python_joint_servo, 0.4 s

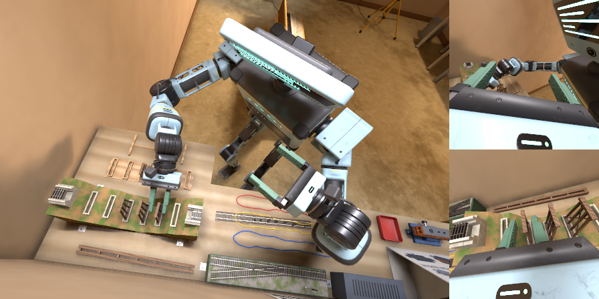R joints 100 21 -60 94 -133 60 26, 665 10 126, 63 54 -56, 64 -77 -2, 30. L joints 87 40 -5 118 -60 71 -18, 421 163 392, 8 -99 -7, -99 -7 -8, 110. Torso joints 327. Base. Camera 694 195 837, -42 -25 -87, -72 68 15
right.servo_j([1.737, 0.371, -1.051, 1.642, -2.319, 1.039, 0.450])
right.gripper.move(0.030)
left.servo_j([1.525, 0.704, -0.085, 2.063, -1.050, 1.247, -0.313])
left.gripper.move(0.110)
torso.move(0.327)
base.move(0.000, 0.000, 0.000)

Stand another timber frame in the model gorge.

right.servo_j([1.685, 0.567, -0.989, 1.963, -2.292, 1.144, 0.541])
